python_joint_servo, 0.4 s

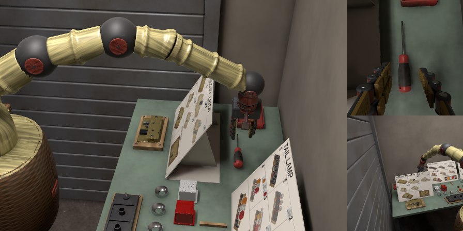R joints -8 60 8 52 24 58 -91, 835 203 142, 3 34 -94, 100 -7 1, 47. Torso joints 263. Base. Camera 647 -972 1078, -4 80 -59, 100 5 0
arm.servo_j([-0.133, 1.043, 0.132, 0.907, 0.411, 1.014, -1.586])
arm.gripper.move(0.047)
torso.move(0.263)
base.move(0.000, 0.000, 0.000)

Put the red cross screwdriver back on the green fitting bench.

arm.servo_j([-0.133, 0.974, 0.100, 0.910, 0.389, 1.109, -1.542])
